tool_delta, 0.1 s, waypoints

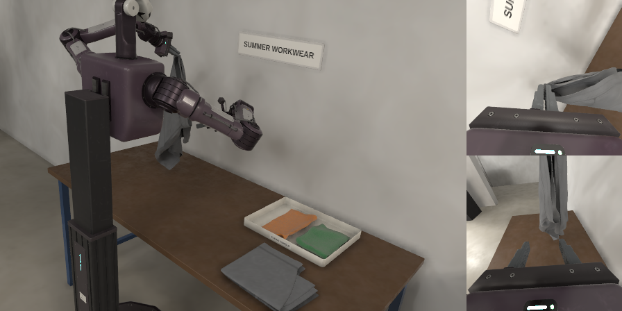R -96 569 1829, -67 42 61, 67 0 74, 60. L -258 274 2024, 59 50 64, -13 84 -53, 3. Base. Camera 1757, 3 36 93, 100 -8 0

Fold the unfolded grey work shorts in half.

R522532559509502496497 L500500498500500499503 B500500500
